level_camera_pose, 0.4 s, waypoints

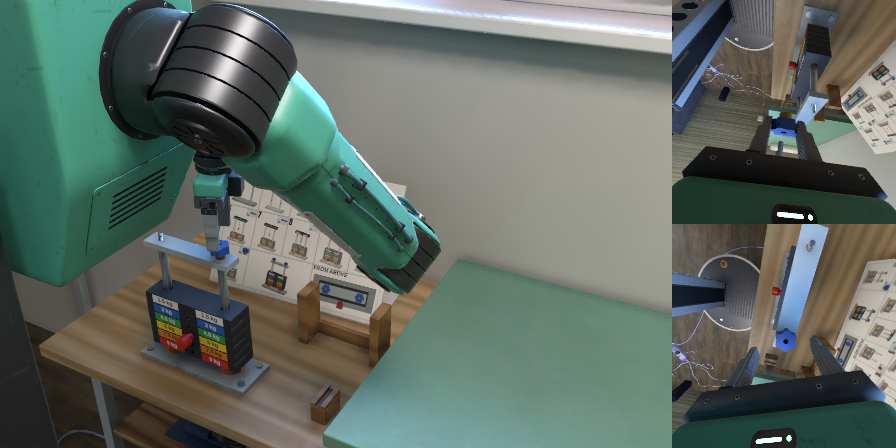R -207 602 1066, -4 100 2, 8 -1 100, 75. L -386 590 1105, 55 77 -32, 50 1 87, 35. Base. Camera 920, -1 48 87, 100 1 0
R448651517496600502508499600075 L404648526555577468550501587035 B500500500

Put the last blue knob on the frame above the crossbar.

R458645506473595514510488599075 L404647526555577468550500587000
